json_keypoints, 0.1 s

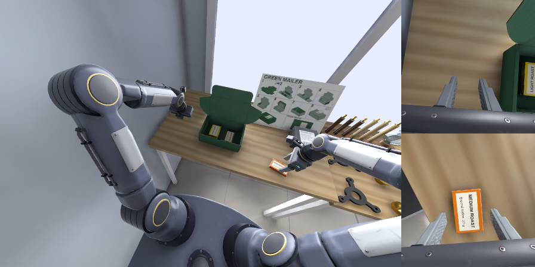R 447 -274 830, 7 20 -98, 94 -33 0, 74. L 536 279 901, 43 1 -90, 1 -100 0, 35. Base. Camera 44 24 1446, 58 20 -79, 32 -95 0
{"right": {"points": [439.1, -297.9, 947.8, 403.1, -258.5, 830.5, 491.5, -289.4, 830.4]}, "left": {"points": [485.1, 278.5, 1009.1, 536.7, 252.0, 900.5, 536.1, 306.9, 900.7]}, "base": [0.0, 0.0, 0.000]}

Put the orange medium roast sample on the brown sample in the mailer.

{"right": {"points": [438.6, -297.3, 928.0, 402.7, -258.0, 810.7, 491.1, -288.9, 810.7]}}
